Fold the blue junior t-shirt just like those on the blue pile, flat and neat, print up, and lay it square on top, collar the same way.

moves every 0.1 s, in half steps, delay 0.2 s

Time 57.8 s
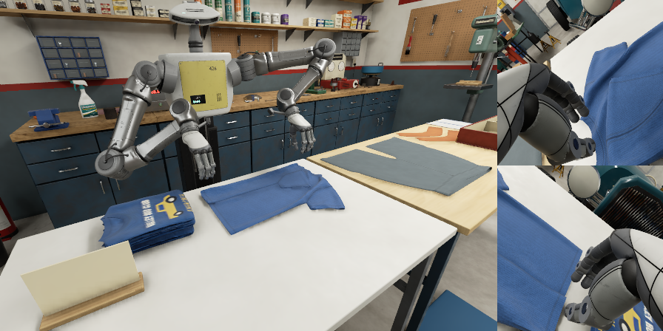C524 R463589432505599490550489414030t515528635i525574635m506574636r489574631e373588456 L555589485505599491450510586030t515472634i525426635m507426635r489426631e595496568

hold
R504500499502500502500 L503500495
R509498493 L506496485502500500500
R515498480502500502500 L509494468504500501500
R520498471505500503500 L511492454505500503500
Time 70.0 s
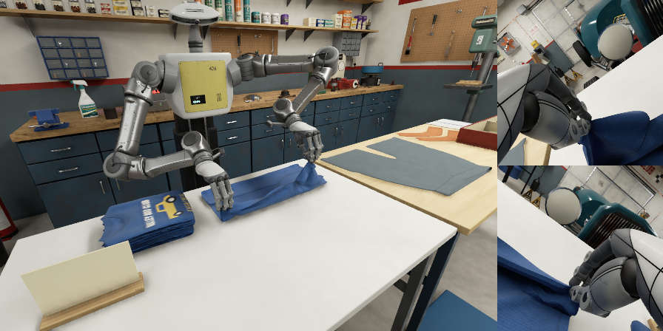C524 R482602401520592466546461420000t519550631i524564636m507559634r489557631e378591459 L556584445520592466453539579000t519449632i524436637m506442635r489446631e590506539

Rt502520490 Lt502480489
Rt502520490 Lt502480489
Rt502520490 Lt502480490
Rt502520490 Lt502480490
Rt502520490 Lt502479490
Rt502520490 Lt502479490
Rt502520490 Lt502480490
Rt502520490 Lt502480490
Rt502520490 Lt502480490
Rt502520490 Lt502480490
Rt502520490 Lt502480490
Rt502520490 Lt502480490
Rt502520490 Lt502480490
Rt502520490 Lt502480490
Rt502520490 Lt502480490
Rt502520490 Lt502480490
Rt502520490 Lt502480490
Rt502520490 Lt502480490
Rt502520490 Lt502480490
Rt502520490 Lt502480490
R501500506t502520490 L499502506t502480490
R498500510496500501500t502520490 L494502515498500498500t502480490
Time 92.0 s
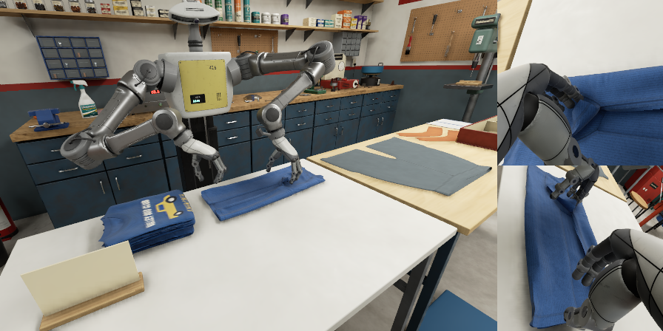C524 R465594432500600500600500494038t514523634i525578635m507578635r489579631e358568444 L530604454476597511412474541086t510500634i525398636m507398636r489398632e577502513

R500502512500474500500 L482504513
R498504512500472500500 L480504513
R498504510500472500500 L481504511
R498504510500474500500 L481504511
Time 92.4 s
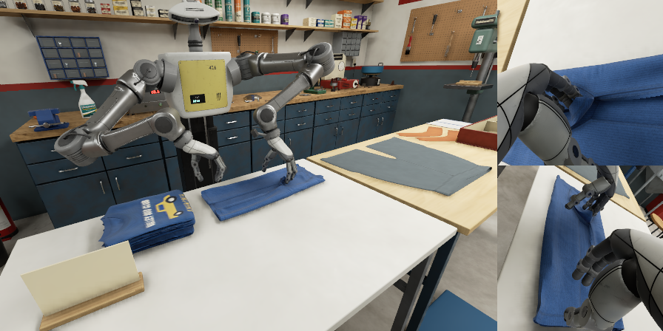C524 R465594434500600500599500517038t514523634i525578635m507578635r489579631e357563442 L526605456476597511412474541086t510500634i525398636m507398636r489398632e576503511

R498504510500476502500 L482504513
R499504510500478502500 L480504513
R499506510500480500500 L480502513
R499506508500484500500 L482502513
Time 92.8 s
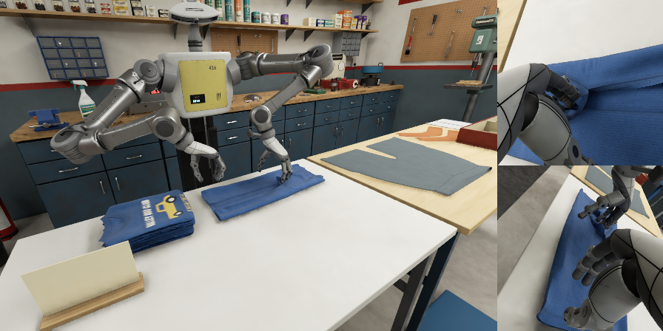C524 R464595436500600500593500536038t514523634i525578635m507578635r489579631e357560439 L521606458476597511412474541086t510500634i525398636m507398636r489398632e574505510

R499504506500486500500 L484502513
R499502506500490500500 L489502510
L493502507
R501500504500498502500
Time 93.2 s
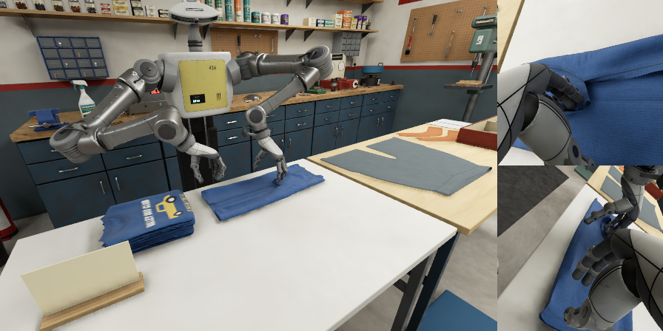C524 R463596437500600500588500548038t514523634i525578635m507578635r489579631e358559437 L517606460476597511412474541086t510500634i525398636m507398636r489398632e573506508

hold
R503500504500500500500
hold
hold
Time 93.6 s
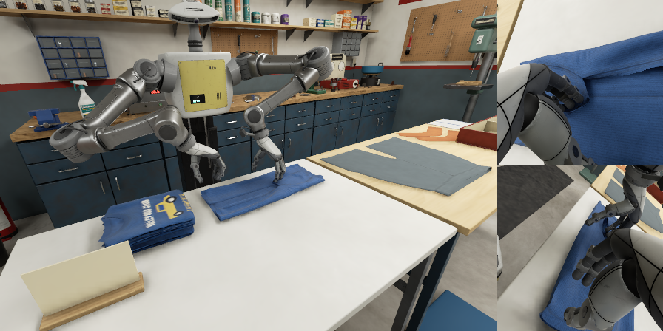C524 R463596437500600500586500551038t514523634i525578635m507578635r489579631e359558437 L516606461476597511412474541086t510500634i525398636m507398636r489398632e573506507

L497500505
L491500507e481500481
L485502510
L484502513
L484502513
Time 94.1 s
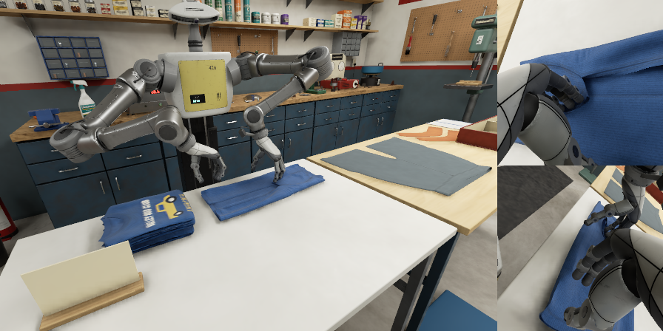C524 R463596437500600500586500550038t514523634i525578635m507578635r489579631e359558437 L515606461476597511412474541086t510500634i525398636m507398636r489398632e572506507

L484500513
L485498510
L489494510
L495486509
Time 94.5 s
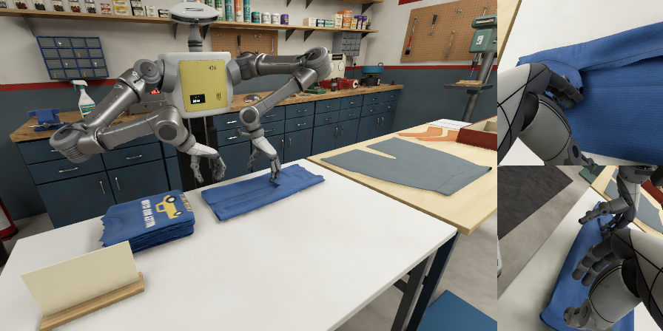C524 R463596437500600500586500550038t514523634i525578635m507578635r489579631e359558437 L512606463476597511412474541086t510500634i525398636m507398636r489398632e570507505

L501478510
L514472510
L528470512
L541476516e513472520
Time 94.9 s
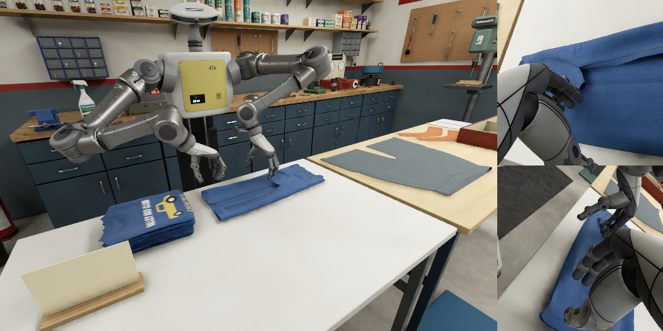C524 R463596437500600500586500550038t514523634i525578635m507578635r489579631e359558437 L510603464476597511412474541086t510500634i525398636m507398636r489398632e570505505

L549484519
R500500502 L555492518
L557500518
L551512519
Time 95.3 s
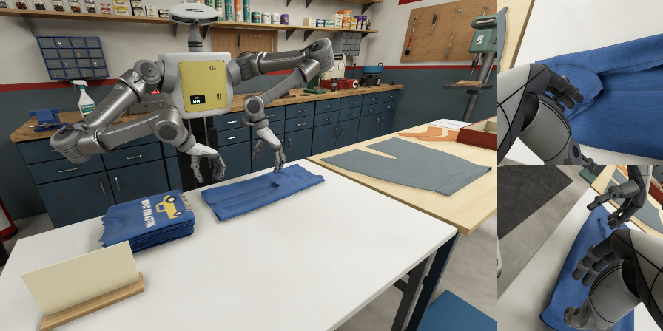C524 R463596437500600500586500550038t514523634i525578635m507578635r489579631e359559437 L518598467476597511412474541086t510500634i525398636m507398636r489398632e576499512

L541518518
L524524513
L510528511
L498524510e489518479
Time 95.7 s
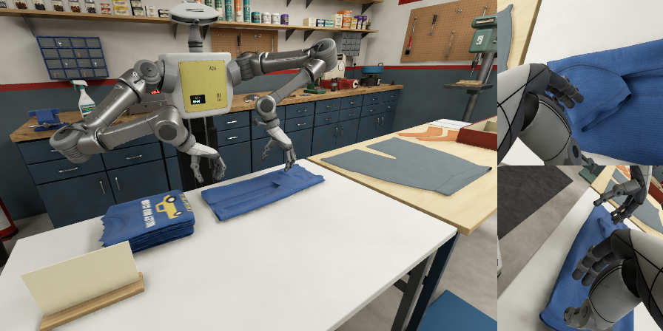C524 R463596437500600500586500550038t514523634i525578635m507578635r489579631e359559437 L528599470476597511413474541086t510500634i525398636m507398636r489398632e582499522

L489518510e482516472
L483514511e486514474
R501500504 L482510513
L480506513
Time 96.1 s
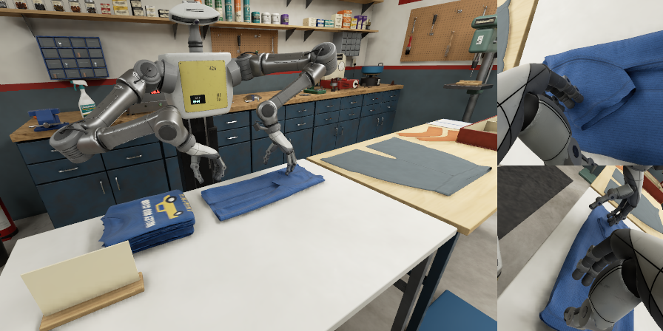C524 R463596437500600500586500550038t514523634i525578635m507578635r489579631e359559437 L528604472476597511412474541086t510500634i525398636m507398636r489398632e582503521

L478506513
L478504513
L480504513
L480502515
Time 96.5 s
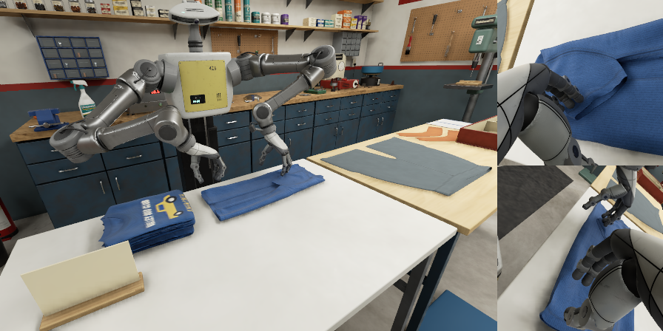C524 R463596437500600500586500550038t514523634i525578635m507578635r489579631e359559437 L524606474476597511412474541086t510500634i525398636m507398636r489398632e581505519

L478502515
L478502513
L480502513
L482500513
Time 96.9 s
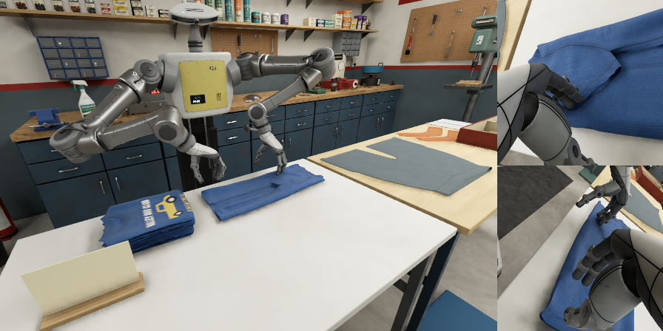C524 R463596437500600500586500550038t514523634i525578635m507578635r489579631e359559437 L520606476476597511412474541086t510500634i525398636m507398636r489398632e579508516

L487498510e485496478
L493490507
L496480503
L499472494
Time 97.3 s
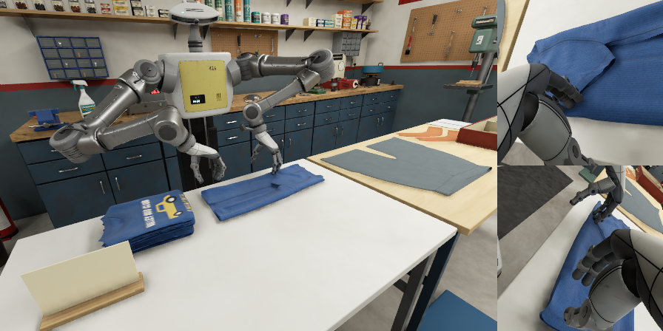C524 R463596437500600500586500550038t514523634i525578635m507578635r489579631e359559437 L515606478476597511412474541086t510500634i525398636m507398636r489398632e577508514

L502468486
L504466473
L505468463
L502480473
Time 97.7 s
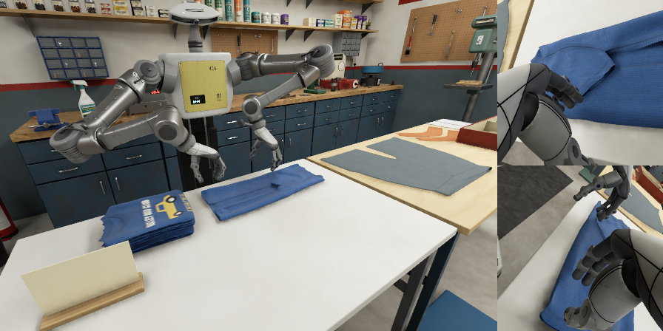C524 R463596437500600500586500550038t514523634i525578635m507578635r489579631e359559437 L514600476476597511412474541086t510500634i525398636m507398636r489398632e577504513

L501492492
hold
hold
hold
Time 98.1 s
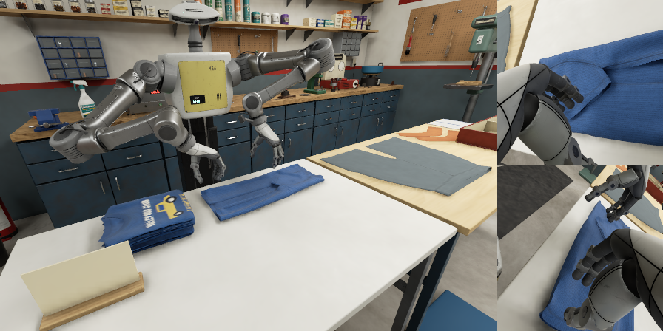C524 R463596437500600500586500550038t514523634i525578635m507578635r489579631e359559437 L515595471476597511412474541086t510500634i525398636m507398636r489398632e576499513

hold
Rt500501500i500499500r500498500 L502500500500502498500t500499500i500501500m500502500r500502500
Rt500505500i500497500m500499500 L504498497500506498500t501496500i500505500m500506500r500506500
Rt500501500i500499500 L507496491500510498500t501492500i500508500m500509500r500509500
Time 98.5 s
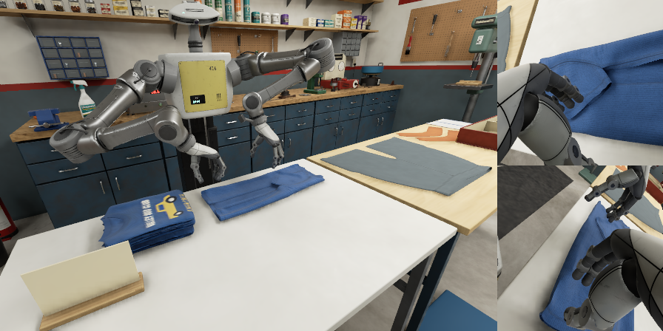C524 R463596437500600500586500550038t514523634i525578635m507578635r489579631e359559437 L515595471476597511412474541086t510500634i525398636m507398636r489398632e576499513

Rt500503500i500498500m500499500 L508494487497514496500t502490500i500510500m500511500r500510500e492488489
Rt500499500i500501500 L509494480497520496500t502490500i500510500m500511500r500510500e486486486
Rt500499500 L511492476497524496500t502490500i500510500m500511500r500510500
Ri500501500 L508490475495526497500t502491500i500510500m500511500r500511500
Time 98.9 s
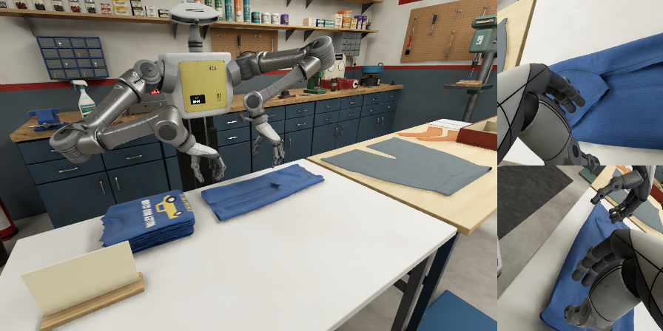C524 R463596437500600500586500550034t515526634i525576635m507577635r489577631e359559437 L516594468480597512416476549067t512491634i525408636m507409636r489408632e576497512

L508490473495528495500t502491500i500511500m500506500r500505500
L508492471495530495500t501492500i500506500m500505500r500505500
L504492471495530497500t500497500i500504500m500503500r500504500
L504492473495530497500t501497500
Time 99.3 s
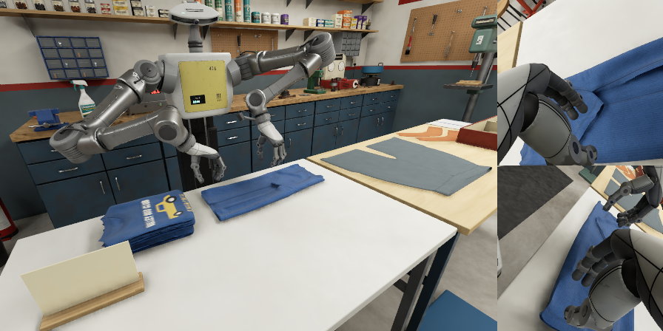C524 R463596437500600500586500550036t514525634i525577635m507577635r489577631e359559437 L518592461486598513427480565043t514480634i525421636m507420636r489419632e576494513

L504494471495528497500t500497499i500504499m500502499
L502496471496528499500t500499500i500500499m500501500e490496487
L500498472494530499500t500499500i500499500e490496487
L498498474494530499500
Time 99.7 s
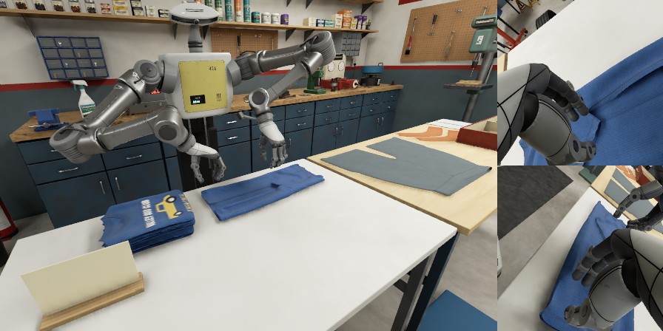C524 R463596437500600500586500550036t514525634i525577635m507577635r489577631e359559437 L519590455491599514441484579036t514476634i525424636m507423635r489423632e576493514

L500500472496530499500
L498500470496530499500
L495500468494532499500
L491500467494532499500
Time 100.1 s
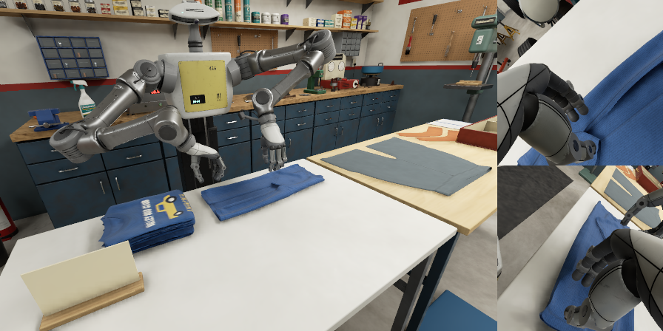C524 R463596437500600500586500550036t514525634i525577635m507577635r489577631e359559437 L519590447496599512463487592036t514475634i525423636m507424636r489423632e576492514

L489500465496532501500
L487500464496532501500e478504471
L485500464494532501500e478504471
L483500464494532501500e475504469
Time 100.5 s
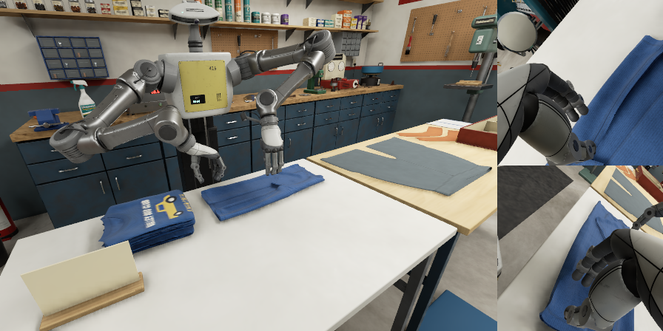C524 R463596437500600500586500550036t514525634i525577635m507577635r489577631e359559437 L517590440499599510483490598036t514475634i525423636m507424636r489423632e575492512

L483500466494532501500e473500470
L479500469496530501500e468502464
L477500469496530501500e466500463
L476500471496530503500
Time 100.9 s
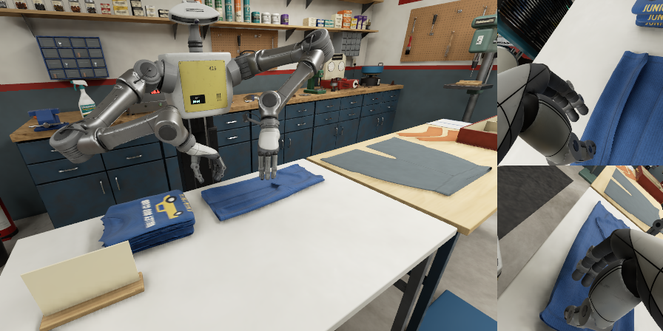C524 R463596437500600500586500550036t514525634i525577635m507577635r489577631e359559437 L514590431501600507508493599035t514475634i525423636m507424636r489423632e572491509

L474502476498530502500
L472502476498530500500
L470502476498528500500
L464504477500528500500
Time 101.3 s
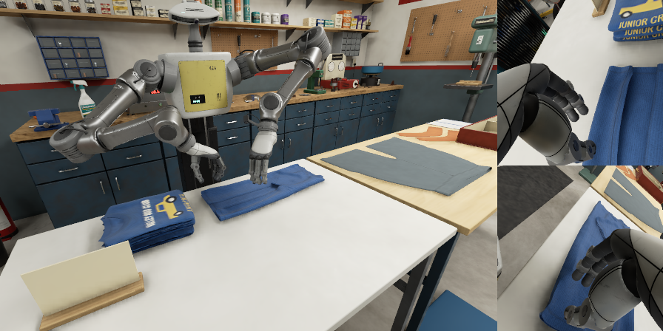C524 R463596437500600500586500550036t514525634i525577635m507577635r489577631e359558437 L508590423502600505533494594035t514475634i525423636m507424636r489423632e567490504

L462508477500530500500
R501502504 L458510476498530502500
R498504502 L458512476498528502500
R498506502502500498500 L458516478500526500500
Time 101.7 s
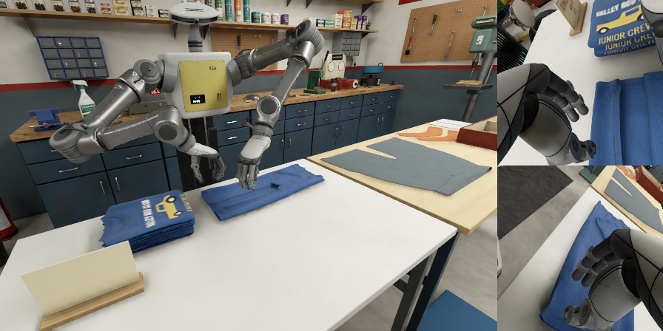C524 R463596437500600500586500550036t514525634i525577635m507577635r489577631e359558437 L500591417503600504554495584035t514475634i525423636m507424636r489423632e557486496

R498510500 L459516480500526500500
R496512501502500498500 L461516480498526500500
R496512501501500496500 L465516481498524500500e399520456
R496514501501500496500 L468518487498520500500e424534467
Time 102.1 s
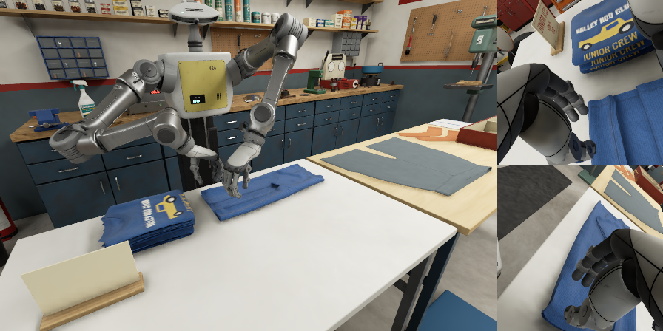C524 R463598436501600501586498550036t514525634i525577635m507577635r489577631e358559438 L491594410503600504570495571035t514475634i525423636m507424636r489423632e539481486

R496516503502500498500 L473518492500518500500e437542471
R496516503502500498500 L479522493500516500500e450550475
R496514501501500496500 L481524495500514500500e458554478
R496514499501500496500 L483526496500510500500e469558480
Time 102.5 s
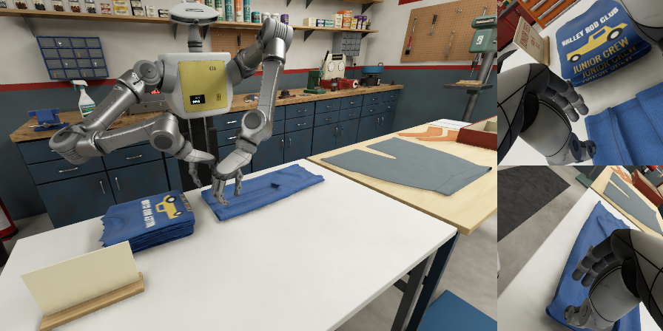C524 R462601436504600503586495550036t514525634i525577635m507577635r489577631e356560440 L484597406503600503580496559035t514475634i525423636m507424636r489423632e526484481

R496514501501500496500 L487524496498508500500e475558483
R496512503 L490524498498508500500e474556486
R496510503502500498500 L494520501500506500500e476552487
R498508500 L498514502
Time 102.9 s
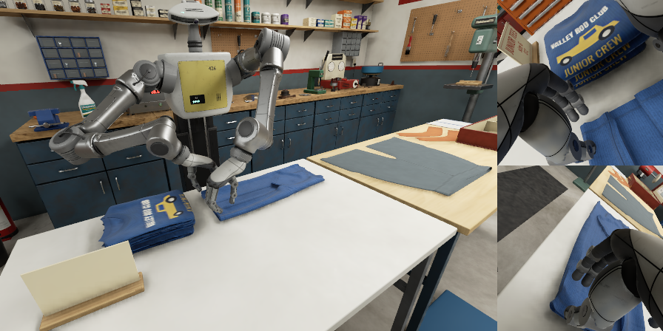C524 R461604435507600504586492550036t514525634i525577635m507577635r489577631e354562442 L480602404504600502585495553035t514475634i525423636m507424636r489423632e523492478

L501510504
R501502504
hold
hold
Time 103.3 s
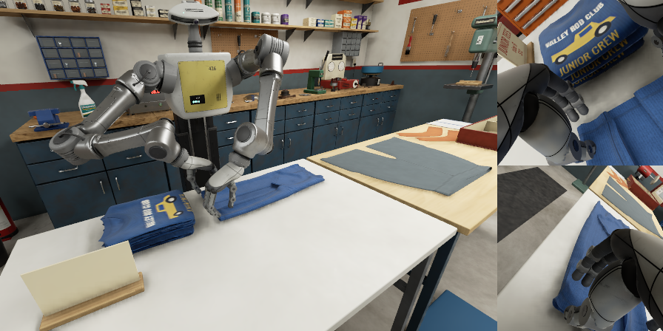C524 R460605435508600505586490550036t514525634i525577635m507577635r489577631e353562443 L479605403504600502586495551035t514475634i525423636m507424636r489423632e523496478

hold
hold
hold
L503502508
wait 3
R501510504 L503510506500502500500
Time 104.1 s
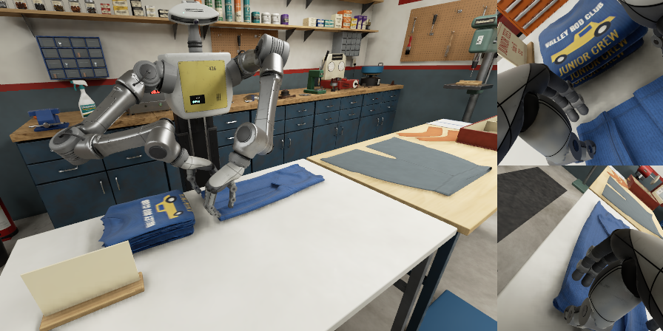C524 R460605435508600505586490550036t514525634i525577635m507577635r489577631e353562443 L479605403504600502586495551035t514475634i525423636m507424636r489423632e523496478

R501520504 L501520506e487550492
R499524504 L501524504
R499522504 L505522503
R499518504 L501520506
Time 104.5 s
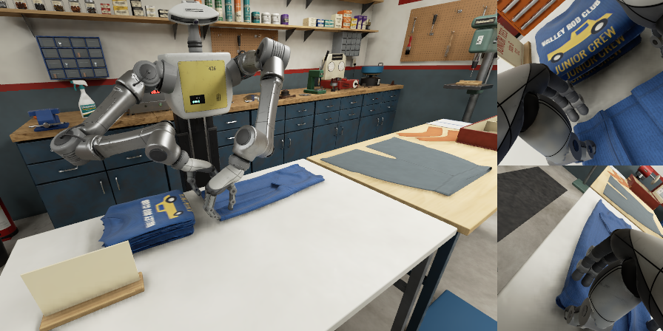C524 R460608435508600505586490550036t514525634i525577635m507577635r489577631e353563443 L479608403504600502587495550035t514475634i525423636m507424636r489423632e524499477

R499514504 L501514506e487542496
R501510504 L501510506e489542496
R501508504 L505508505
hold
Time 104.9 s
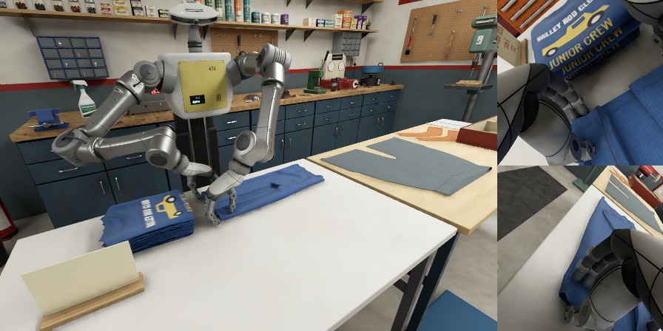C524 R460611435508600505586490550035t514525634i525577635m507577635r489577631e353565445 L478611403504600502587495550036t514475634i525423636m507424636r489423632e525503477

hold
Rt500501500i500498500m500498500r500498500 Lt500499500i500502500m500502500r500502500
Rt500503500m500499500r500496500 Lt500497500r500504500
Rt501512497i500493498m500497499r500495500 Lt501490498i499506499m500503499r500506500
Rt502520495i499489497m500495498 Lt501483496i499510498m500505498r500505500
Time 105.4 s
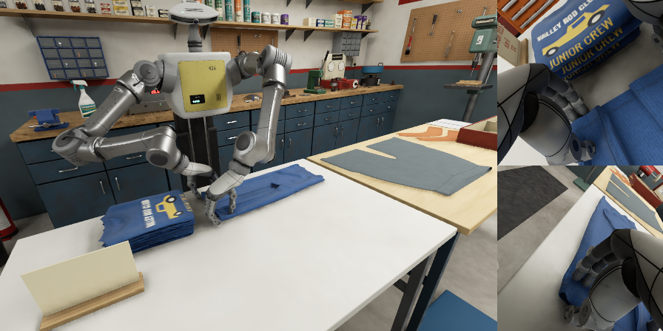C524 R460611435508600504586491550034t514526634i525576635m507576635r489576631e353565445 L478611403504600502587496550035t514475634i525423636m507425636r489424632e525505477

Rt502523494i499488497m499493499r500497500 Lt501481495i499511497m500506498r500504500
Rt501519494i499489497m499493499 Lt501483495i499510497m500506498r500503500
Rt500510496r500497500 Lt500490497m500504499r500503500
Rt499503500i500496500r500496500 Lt499498500i500502500m500502500r500503500
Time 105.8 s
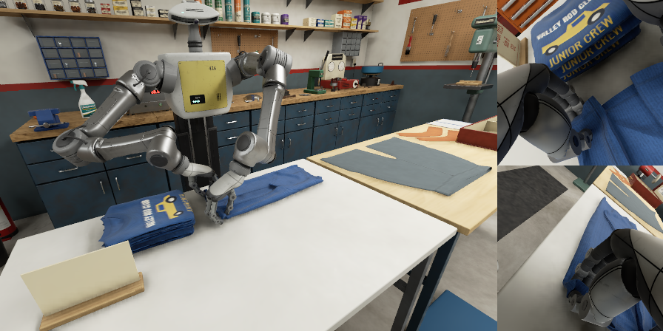C524 R460612435508600505586491550010t518543630i524566633m507572633r489571631e353565445 L479612403504600502586495550014t517461631i524432634m507430634r489430632e525505477

Rt498501500m500497500 Lt499498500i500503500m500502500r500503500
Rt498501501r500497500 Lt499499500
Rt499505499i499494499m500496500r500497500 Lt499492498i500507499m500504500r500503500
Rt499505499 Lt499493498
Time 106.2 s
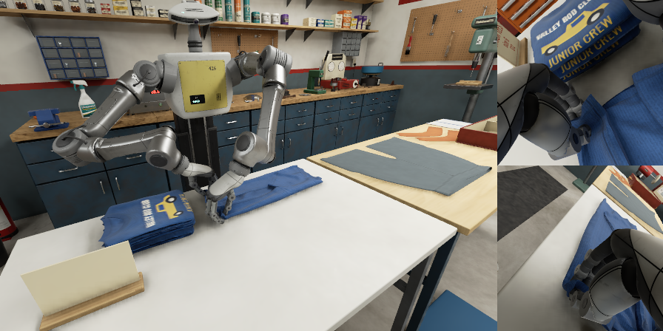C524 R460612435509600505586490550004t518546630i524564634m506568633r489567631e353565445 L479612403504600502587495550006t518456630i524435633m507433633r489433632e525505477

Rt500512495i499491497m500494499r500497500 Lt500486495i499510497m499506499r500502500
Rt500511496 Lt500486494i499510496m499506498r500503500
Rt501516493i499488496m500493498r500498500 Lt501483493i498512496m500507498
Rt501517493m500493498 Lt501483493m500507498
Rt501517492i498487495m500492498r500498500 Lt501482492i498513495r500501500
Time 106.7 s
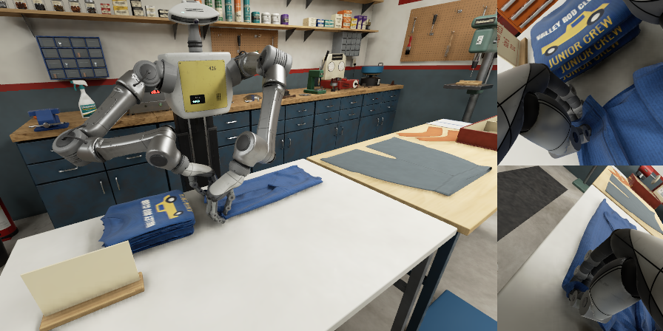C524 R460612436509600505586490550003t518546631i524563634m506566634r489563631e353565445 L479612403504600502587495550003t518455631i524437634m506436634r489437632e525505477

Rt501518492i498487495 Lt501481492i499514495m500508497r500502500
Rt501518492 Lt501481492
Rt501518492i499486495m500492497r500499500 Lt501481492
Rt501518492r500499500 Lt502480491i498515494m499509496r500502500
Rt501519491m500491497 Lt502480491i497515494
Rt501519491r500498500 Lt502480491
Rt501519491 Lt502480491
Rt501519491i498486494 Lt502480491m500509497
Rt501519491 Lt502480491
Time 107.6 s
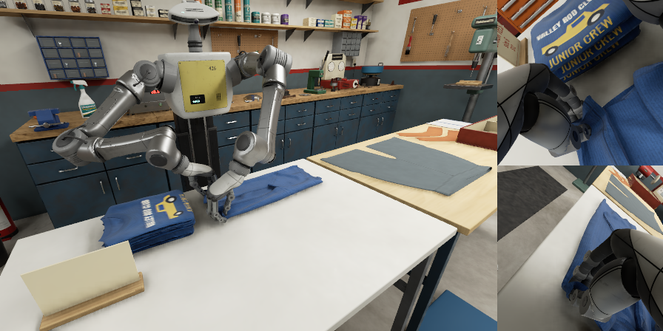C524 R460611435509600505586490550002t518546631i525563635m506565635r489560632e353565445 L479612403504600502587495550001t518454631i524437635m506437635r489442632e525505477

Rt501519491 Lt502480491i498516494
Rt501519492 Lt502479491
Rt501519492i497486495 Lt502479491m499509496r500501500
R500504502t501519492 L503502506t502479491
R500498502t501520491m500490497 L503498506498498502500t502479490i498517493
R501490504499500504500t502520491i498485494 L503490506t502479490e496520499
R503480506497500505500t502520491r500499500 L505480505499500504500t502479490e504516501
R505468505497500507500t502521491i498484494m499490496 L507468507497500505500t502479490m500509496e510512502
